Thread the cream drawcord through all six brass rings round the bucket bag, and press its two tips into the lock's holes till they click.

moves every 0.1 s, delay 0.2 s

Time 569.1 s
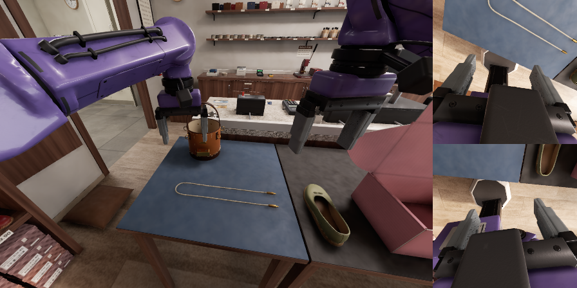C534 R550544309500600500599500513094e606530263 L478558339500600500599500513094e445521264 E493534

hold
R500498500 L500498500
R500495500e500495500 L500495500e500495500
R500489500e500489500 L500489500e500489500
R500483500e501483501 L500483500e500481500
R500477499e500477500 L500477499e500477500
R500472499e498473499 L500472499e500475500
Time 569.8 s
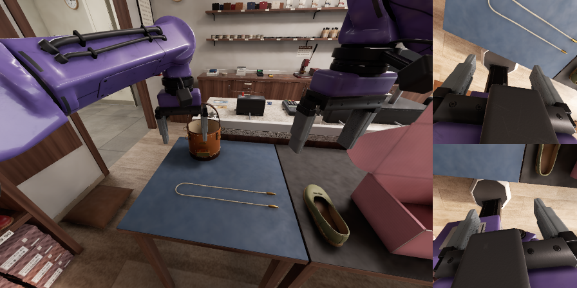C534 R550543309500600500599500513094e606530263 L478558339500600500599500513094e445521264 E493534

R500468500e496470497 L500468500e501475501
R499470500e498471498 L500470500e501475501
R499471500e498472499 L500471500e501475501
R500475500e501475500 L500475500e500474500
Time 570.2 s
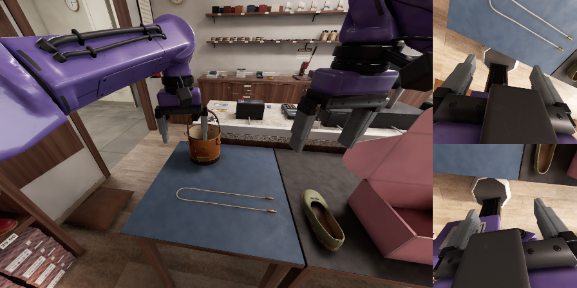C534 R550542309500600500599500513094e605530263 L478557339500600500599500513094e445521264 E493534

R500473500e500474500 L500473500e500474500
R500475500e501475500 L500475500e500474500
R500474500e500474500 L500474500e500474500
R500474499e500474500 L499474500e500474500
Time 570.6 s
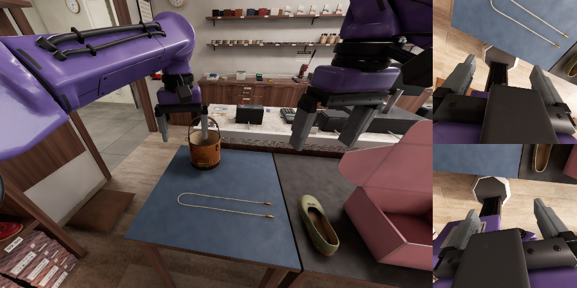C534 R550542309500600500599500513094e605529262 L479556339500600500599500513094e445522264 E493534

R500474500e501475500 L499475500e500474500
R500474500e500475500 L500474500e500474500
R500474500e500474500 L500474500e500474500
R500474500e500474500 L500474500e500474500
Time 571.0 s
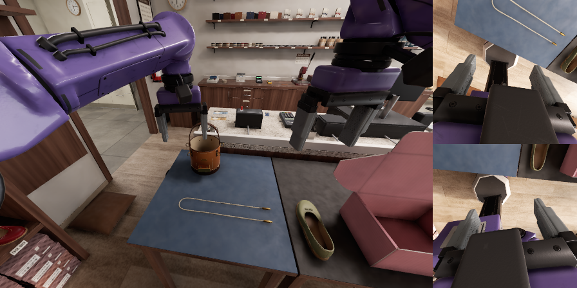C534 R550542309500600500599500513094e605529262 L478556339500600500599500513094e445522264 E493534

R500475499e500474500 L500475500e500474500
R500474500e500474500 L500474499e500474500
R500475500e501475500 L500475500e500474500
R500475500e500475500 L500474500e500474500
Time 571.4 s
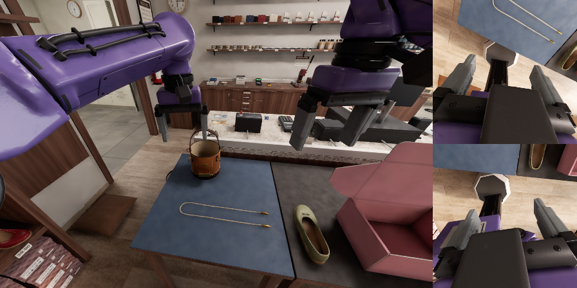C534 R550542309500600500599500513094e605529262 L478556339500600500599500513094e445522264 E493534

R500476500e501475500 L500475500e500474500
R500475500e500475500 L500475500e500474500
R500477500e501476501 L500477500e499474499
R500481499e504480503 L500481500e498474498
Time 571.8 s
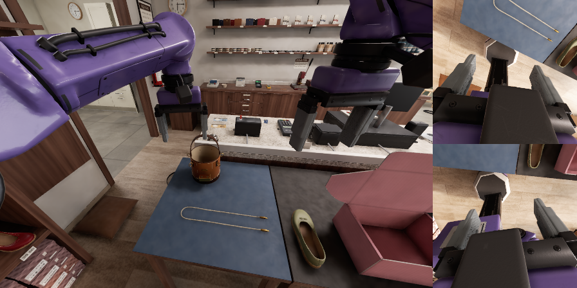C534 R550542309500600500599500513094e605529262 L478556339500600500599500513094e445522264 E493534

R499487500e503486503 L500487500e499481499
R500493500
hold
R500499500
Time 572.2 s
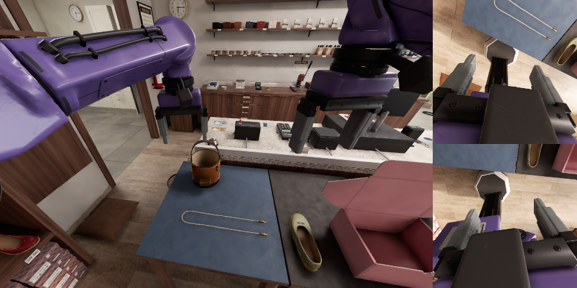C534 R550544309500600500599500513094e606530263 L479558339500600500599500513094e445521264 E493534

hold
hold
hold
B501500504
B505500516
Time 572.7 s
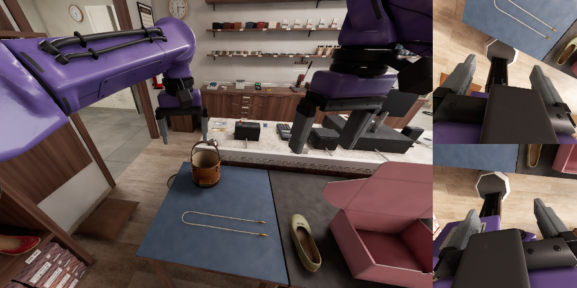C534 R550544309500600500599500513094e606530263 L479558339500600500599500513094e445521264 E493534

B511500533
R497500503 L497500502 B516501550
L495501503 B520501562
B523501569
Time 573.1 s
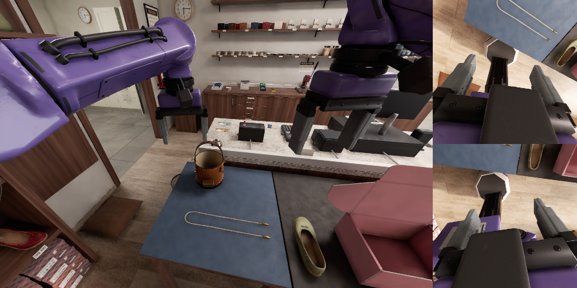C534 R549543309499600501599500513094e605530264 L478558339500600500599500513094e444522265 E493534

B524501570
L499499499 B522501568
L500499498 B519501560
B515501548
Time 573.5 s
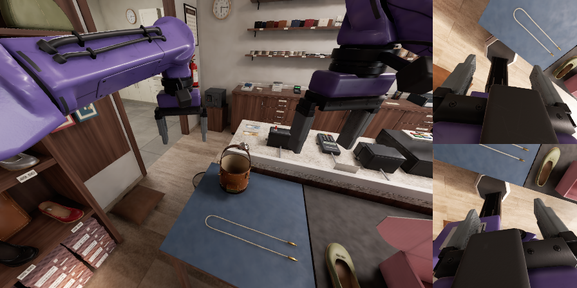C534 R549544309500600500599500513094e606530263 L478558339500600500599500513094e445521263 E493534

L501499498 B511501531
L502499498
R503500497 L504499498 B504500495
B508500480
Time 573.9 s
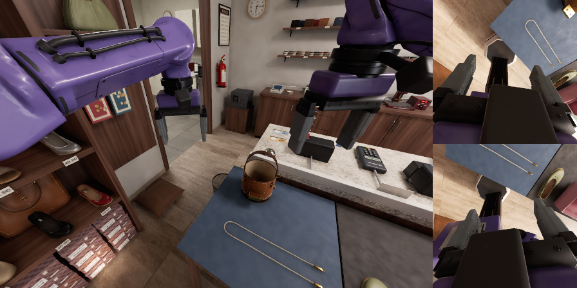C534 R549544309500600500599500513094e606530263 L478558339500600500599500513094e445521263 E493534

B516500465
B522499452
R500501506 L500502506 B528499441
B532498433
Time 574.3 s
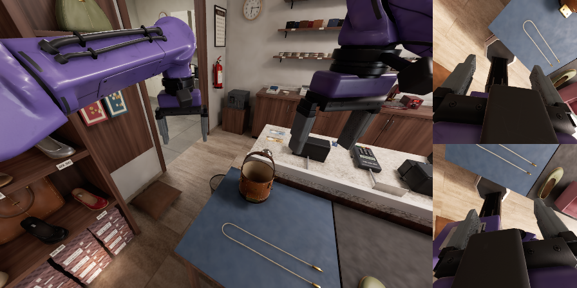C534 R550543309500600501599500513094e606531265 L479558339500600501599500513094e445521266 E493534

R502500501 L502500501 B535498427
B537498422
L503499498 B538497421
B537497421
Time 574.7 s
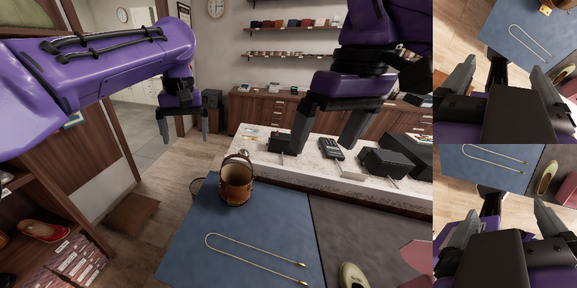C534 R550544309500600500599500513094e607530262 L479558339500600500599500513094e446521264 E493534

B535498426
B532498435
B528498442
B522499453
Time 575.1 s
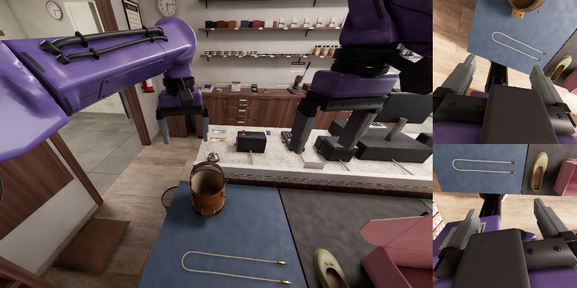C534 R550544309500600500599500513094e606530262 L479558339500600500599500513094e445521264 E493534

B516499467
B510499480
R498499498 L497499497
R497499499 L496499498
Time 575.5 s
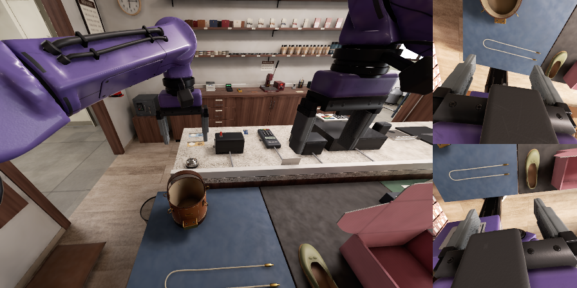C534 R550544309500600500599500513094e606530262 L479558339500600500599500513094e445521263 E493534

hold
hold
hold
hold
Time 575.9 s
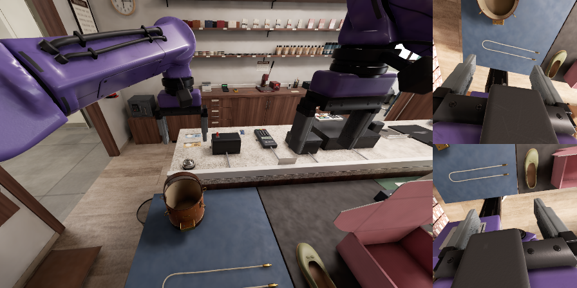C534 R550543309500600500599500513094e606530263 L478558339500600500599500513094e445521264 E493534

B500500500 E500506
E502526
E504555
E505579
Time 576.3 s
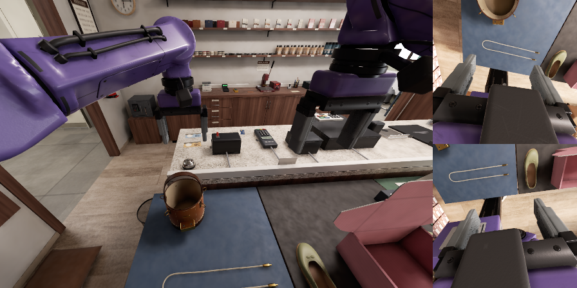C534 R550543309500600500599500513094e606530263 L478558339500600500599500513094e445521264 E493534

E505583
E504563
hold
hold
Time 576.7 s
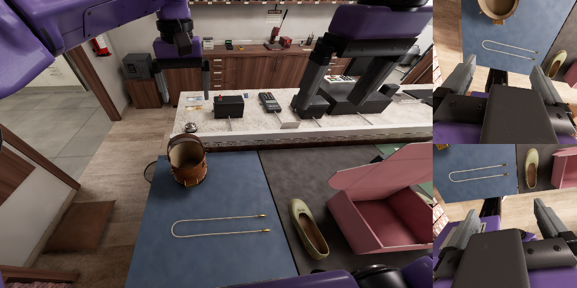C549 R551538311500600500599500511094e607525264 L480552341500600500599500511094e446516267 E494549

hold
hold
hold
hold
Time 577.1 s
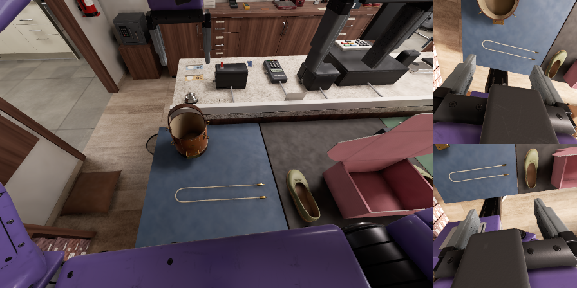C556 R551535312500600500599500511094e607522264 L481550343500600500599500511094e446513269 E494556

R498496511500492500496 L497509505500508500493
R497491524500482500489 L493520510500518500480
R494484543500468500500 L488535519500531500500
R491480557500459500493 L484546526500541500486
R490478566500453500500 L482553530500547500500
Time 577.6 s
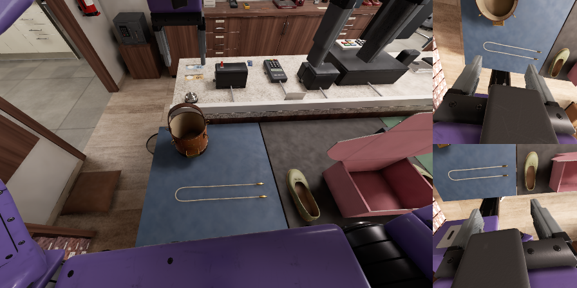C556 R551533317500600500597500523083e602521270 L479554345500600500600500498074e443514272 E494556

R490479568500451500493 L482555530500548500500
R491485563501452500500 L483552527500546500500
R492493558502454500493 L485549525501544500500
R495509540502458500500e461501518 L486544523501541500500
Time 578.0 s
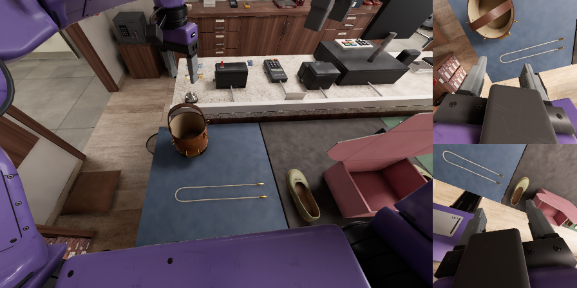C557 R548527336499600498575502566069e588516277 L475570353500600499588500452060e439519278 E494556

R498527520502462500500e501504505 L488541522501538500500
R500540502502464500492e536508497 L488539521500535500500
R502551490502461500500e556517498 L491534518500531500500
R503558483501456501493 L492529515501527500500
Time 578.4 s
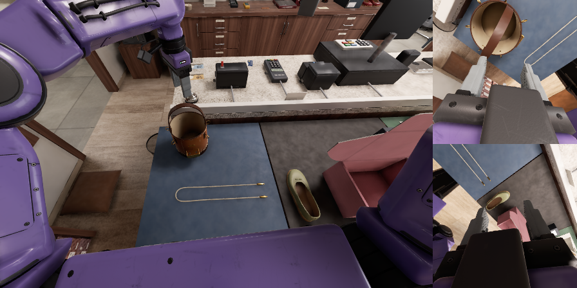C557 R546531351500600498527501596054e577516283 L469588363500600499548500412060e434531288 E494556

R502564479501452501500 L494520510501519500500
R501567478500451500493 L496511505
R500567478500450500500e547546507 L498503502
R501567478500450500500e540549508
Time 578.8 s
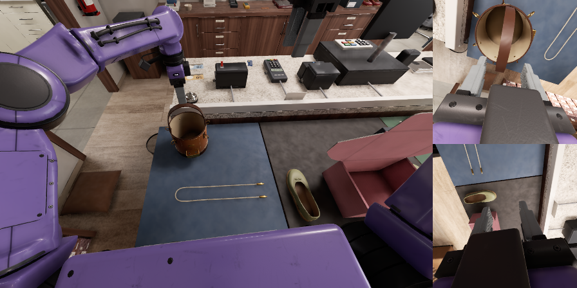C556 R546552346500600500473500596040e597527284 L466598368500600500519500402060e431537292 E494556

R502567478500450501500e535549506
R502568478500451500500e529547503
R501567478499451500500e525545501
R500567478499451500500e521544499 Le497503501
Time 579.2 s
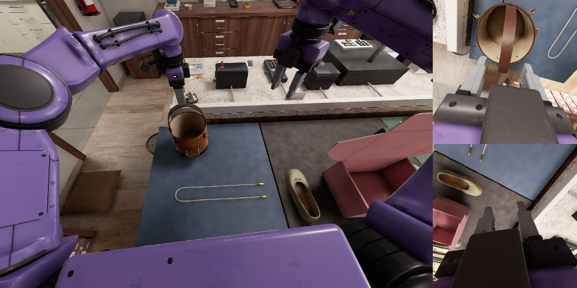C556 R547573340500600500428500569040e608540286 L466598368500600500518500402060e431537292 E494556

R501567478499450500500
R501568478500450500500
R501567478500450500500
R501567477500451501500
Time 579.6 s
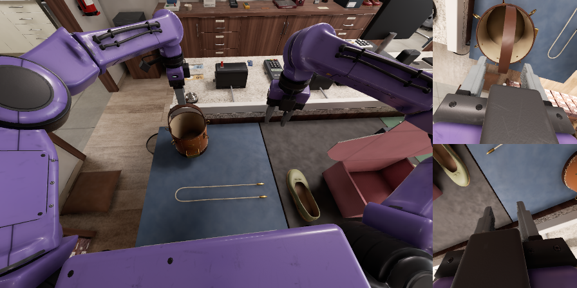C556 R547597332500600500401500516040e616555286 L466598368500600500518500402060e431538292 E494556

R501567477500451501500
R501567478500451501500
R501567478500450500500e507529491 Le500500500
R501567478500450500500e505529492 L500500500
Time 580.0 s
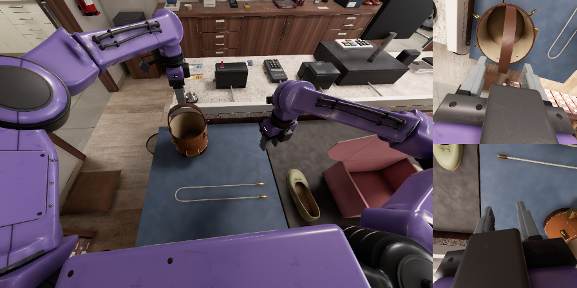C556 R547624323500600500413500450040e621569282 L466598368500600500518500402060e430538292 E494556

R501567478500450500500
R502566479500451500500
R501558481500457501500
R501546485500466501500
